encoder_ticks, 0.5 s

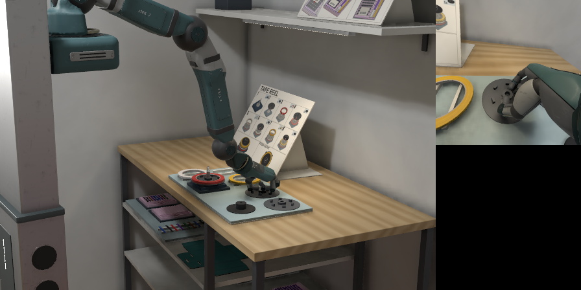R joints 3 103 65 -34 44, 654 1 17, 30 40 -86, 80 -60 0, 10, tips 18 29 107, 17 65 109, 7 43 74. Torso joints 937. Camera -561 -1610 675, 53 81 -24, 84 -54 0
2084,3219,2787,1660,2550,10,18,29,107,17,65,109,7,43,74,937

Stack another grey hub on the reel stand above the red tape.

2085,3221,2785,1659,2549,0,18,34,104,19,58,106,7,43,69,937
